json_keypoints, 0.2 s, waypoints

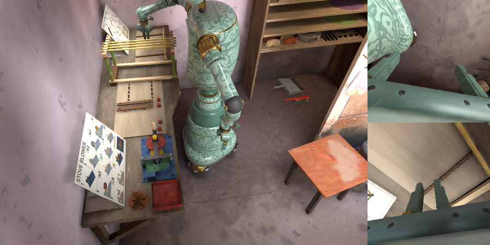R 402 -517 934, -2 2 -100, -84 54 3, 21. L -22 361 636, 6 -4 -100, 8 100 -4, 110. Base. Camera 310 1436 2020, -6 -68 -73, -99 13 -4
{"right": {"points": [404.7, -519.9, 1053.8, 419.4, -528.5, 933.2, 384.7, -506.1, 934.5]}, "left": {"points": [-29.1, 366.6, 755.8, -16.8, 426.1, 633.6, -27.0, 296.6, 638.6]}, "base": [0.0, 0.0, 0.000]}

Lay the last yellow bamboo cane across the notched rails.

{"right": {"points": [365.2, -550.0, 1038.0, 383.0, -557.5, 917.8, 345.0, -541.2, 918.3]}, "left": {"points": [-29.1, 366.7, 755.7, -16.8, 426.2, 633.5, -27.0, 296.7, 638.5]}, "base": [0.1, 0.0, 0.000]}
